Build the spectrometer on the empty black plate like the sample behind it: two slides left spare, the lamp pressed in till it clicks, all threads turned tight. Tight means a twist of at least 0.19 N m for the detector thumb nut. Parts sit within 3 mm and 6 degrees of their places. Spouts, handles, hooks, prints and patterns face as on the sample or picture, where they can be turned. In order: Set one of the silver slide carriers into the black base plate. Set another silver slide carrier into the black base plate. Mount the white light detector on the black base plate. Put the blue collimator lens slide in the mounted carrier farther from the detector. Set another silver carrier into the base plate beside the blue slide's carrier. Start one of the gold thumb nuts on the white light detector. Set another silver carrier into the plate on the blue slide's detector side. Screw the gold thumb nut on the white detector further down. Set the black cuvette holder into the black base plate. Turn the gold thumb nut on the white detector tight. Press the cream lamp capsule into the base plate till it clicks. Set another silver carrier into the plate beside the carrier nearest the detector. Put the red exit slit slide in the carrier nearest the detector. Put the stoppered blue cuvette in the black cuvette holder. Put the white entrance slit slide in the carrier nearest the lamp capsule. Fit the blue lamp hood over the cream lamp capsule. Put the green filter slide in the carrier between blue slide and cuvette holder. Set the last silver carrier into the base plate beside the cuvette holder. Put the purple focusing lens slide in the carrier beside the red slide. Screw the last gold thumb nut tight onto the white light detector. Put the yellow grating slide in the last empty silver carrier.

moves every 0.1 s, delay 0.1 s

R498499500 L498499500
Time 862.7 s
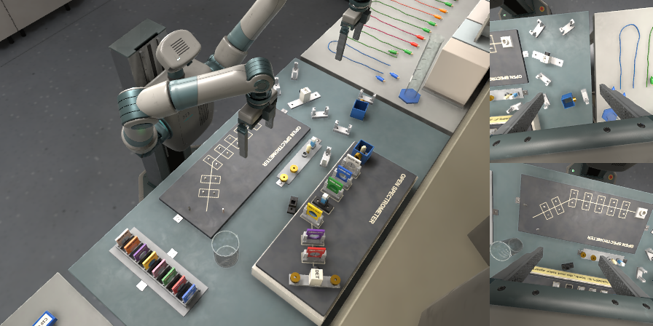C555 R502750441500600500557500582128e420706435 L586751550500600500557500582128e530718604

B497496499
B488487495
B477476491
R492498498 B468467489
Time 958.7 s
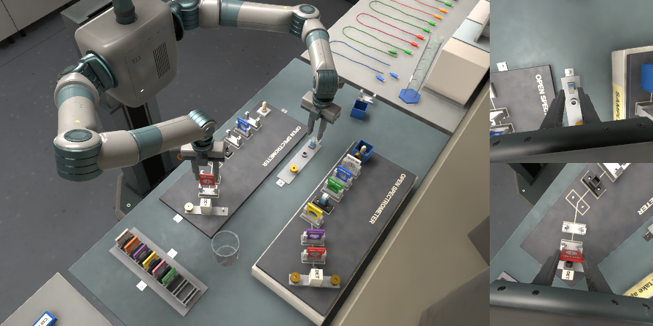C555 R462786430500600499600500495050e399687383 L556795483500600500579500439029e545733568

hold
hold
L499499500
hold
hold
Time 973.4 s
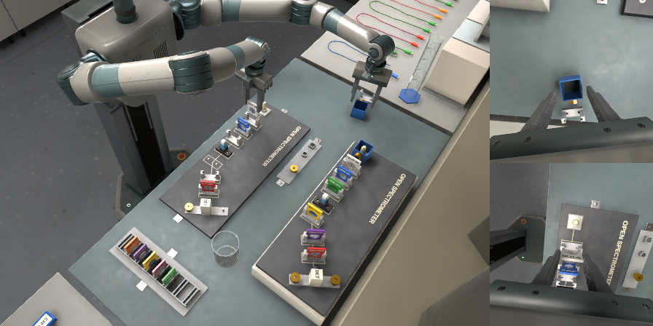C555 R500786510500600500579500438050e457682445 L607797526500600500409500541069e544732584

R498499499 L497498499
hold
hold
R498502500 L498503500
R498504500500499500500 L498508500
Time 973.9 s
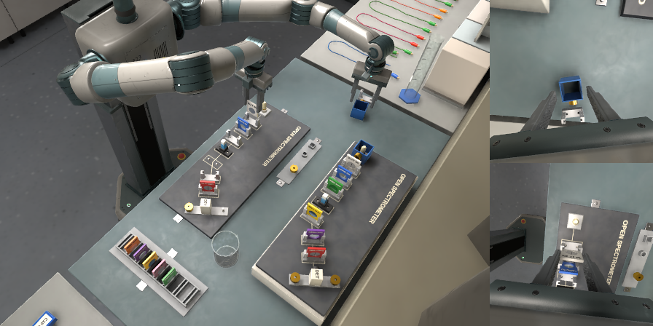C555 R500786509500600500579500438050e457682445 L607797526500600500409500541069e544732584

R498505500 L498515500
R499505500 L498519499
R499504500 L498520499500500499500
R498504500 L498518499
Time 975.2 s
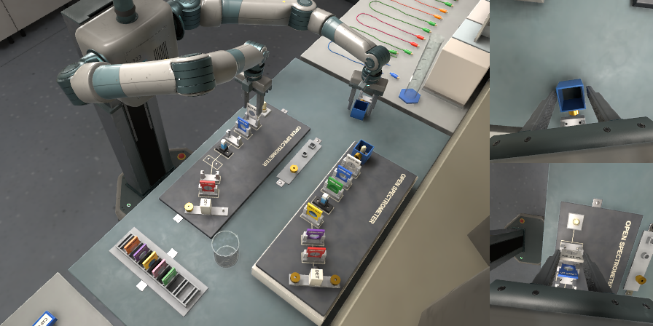C555 R500790509500600500579500439050e458685445 L607808525500600500409500541063e544738584

R499515500
R499513500
R498509500 L498498500500500500496
R498505500
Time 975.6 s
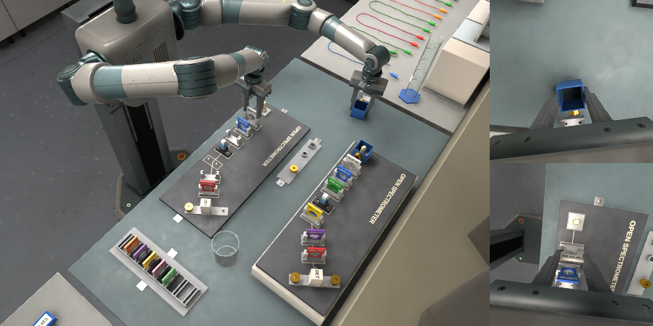C555 R500795509500600500579500439050e460688445 L607808525500600500409500541052e544738584

R498502500500500500512
hold
hold
hold
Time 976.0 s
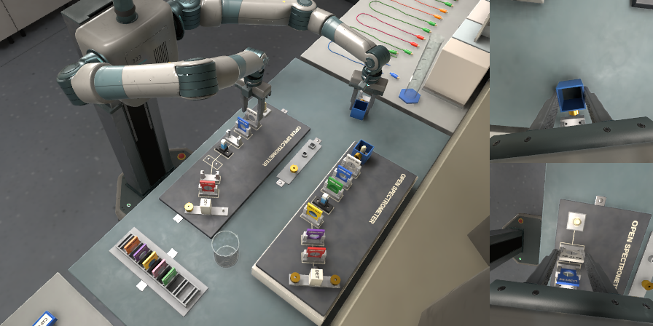C555 R499797509500600500579500439062e460689446 L606808525500600500409500541052e544737584

R499498500
R498493500 L498493500
R498485499500499500500e497492501 L498485500
R496472495500497500500 L498470500500501500500e503485495
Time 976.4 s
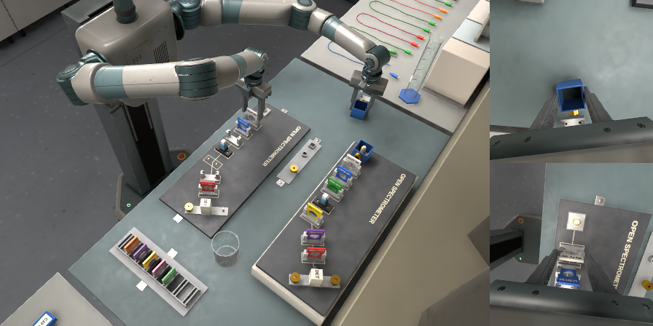C555 R500796509500600500579500439062e460688446 L606808525500600500409500541052e544737584

R494463488500494500500 L498456500500503500500e503478495
R487466473500490500500 L497447500500510500500
R481476457500486500500 L495447500501516500500
R476488445500484500500 L492460499501521500500
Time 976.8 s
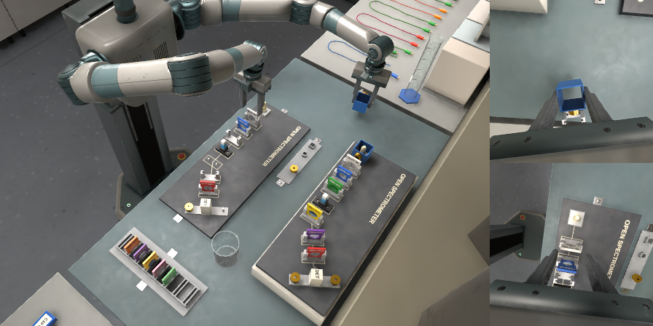C555 R498786506500600500583500444062e456681441 L606795526500600500411500545052e544731585

R474495439500483500500 L489475499501523500500
R473499437500483500500 L485488500500524500500
R473499437500483501505 L481494501500524500500
R472499438499483501500e461505449 L477497501500523500500
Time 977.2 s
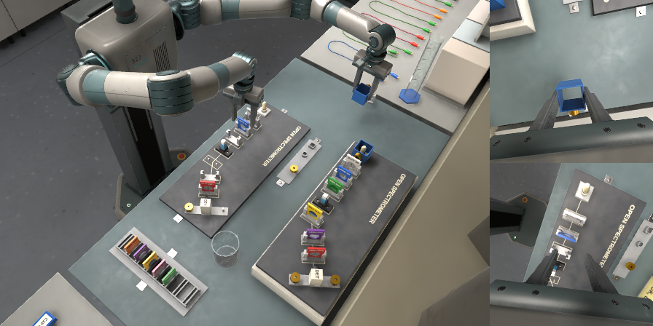C555 R490783486501600501592500462062e445680422 L604785525500600501426500567052e544727586

R472499437499483501500e458505452 L474498500500523500500
R472499437499483500500e455507453 L472499500500523500500
R472499436500483500500e453510455 L471499499500524501500
R472499437500483500500e451511457 L471499500500524501500
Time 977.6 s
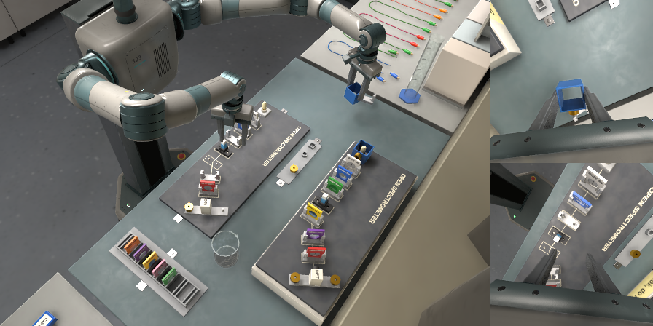C555 R481783464500600500598500482067e430682404 L596785525501600500447500585052e543728592

R472500437500483501500e450512461 L471499500500524501500
R472500437499482501500e449513464 L471499500500523500500
R473500437499482501500e449514468 L471498500500523500500
R472499437500483500500e447514471 L471498500500523501500
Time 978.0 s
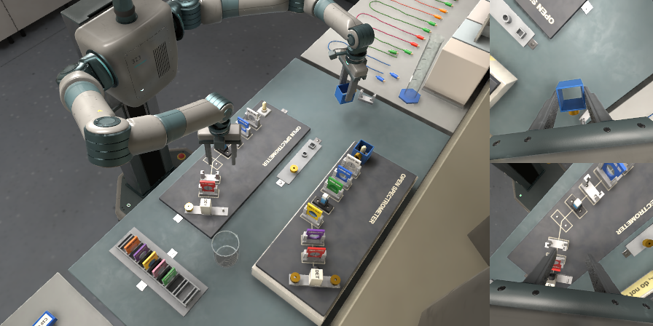C555 R472783442500600501600500502067e412686390 L586785525501600500474500596052e542728598

R472499437500483500500e446514474 L471498500500524501500
R472499437500483500500e447515478 L471498499500524501500
R473499437499483500500e450515482 L471498500500524500500e498498507
R473499436499483500500e453516485 L472499500500523500500
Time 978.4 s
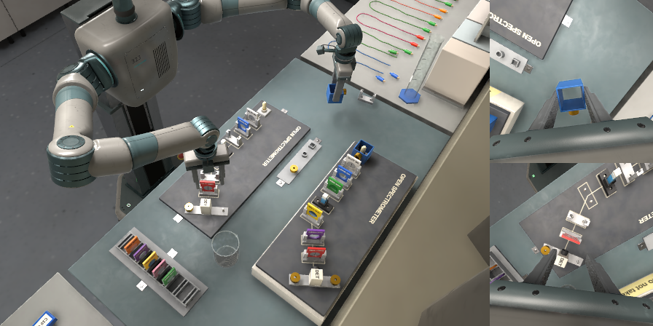C555 R463783420500600501597499523067e392690380 L577785525500600500502500600052e541728602

R472499437499482500500e453516487 L471499500500523500500
R472500437499482500500e457515490 L471499500500523501500
R472500437500483500500e459516492 L471499500500524501500
R473499437500483500500e463515494 L472499500500524501500
